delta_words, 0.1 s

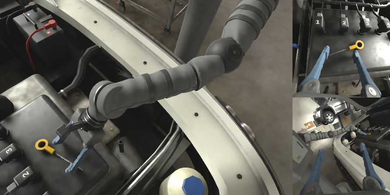R -109 342 874, 32 12 -94, -93 22 -29, 124. L -199 618 142, -56 73 -38, -56 0 83, 84. Camera 1481, 7 87 49, 100 -7 0

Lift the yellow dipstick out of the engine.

R right 0 L right 27 down 2 away 25 tipaway 2 ccw 4 tipright 2 close 40
